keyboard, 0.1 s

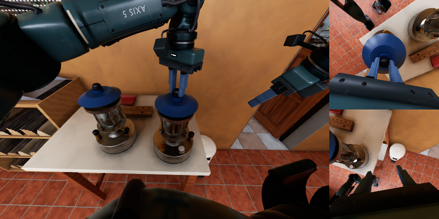R 302 196 283, -20 91 37, 88 0 47, 68. L 39 176 304, 0 100 0, -70 0 71, 26. Base. Camera 488, 0 64 77, 100 0 0

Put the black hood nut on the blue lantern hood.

L> z10
